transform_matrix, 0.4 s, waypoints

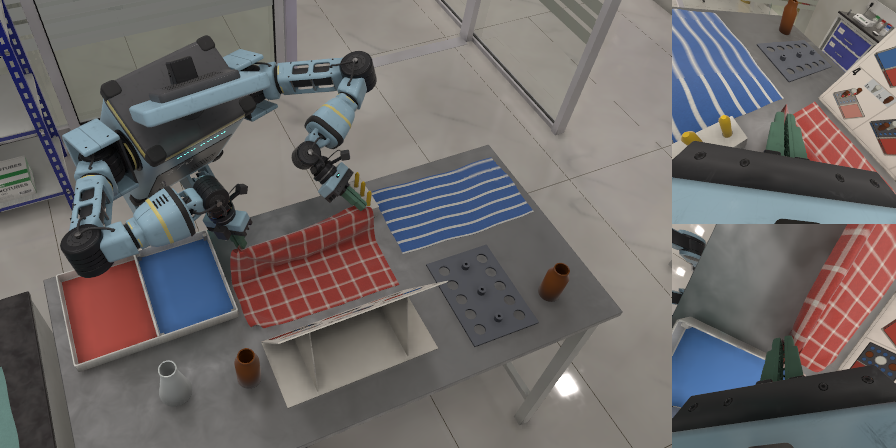R 458 -94 974, 18 20 -96, 86 44 25, 4. L 575 243 973, 82 28 -51, 39 -91 13, 3. Base. Camera 1337 -640 2361, -43 44 -79, 68 73 4
right matrix: -0.476 0.861 0.177 0.458 0.874 0.442 0.200 -0.094 0.094 0.250 -0.964 0.974; gripper: 0.004
left matrix: 0.425 0.392 0.816 0.575 0.307 -0.910 0.277 0.243 0.852 0.133 -0.507 0.973; gripper: 0.003
base: 0.000 0.000 0.000

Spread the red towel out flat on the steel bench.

right matrix: -0.461 0.885 0.066 0.393 0.868 0.435 0.240 -0.075 0.184 0.168 -0.969 0.904; gripper: 0.006
left matrix: 0.490 0.424 0.761 0.511 0.226 -0.905 0.359 0.262 0.842 -0.004 -0.540 0.903; gripper: 0.006
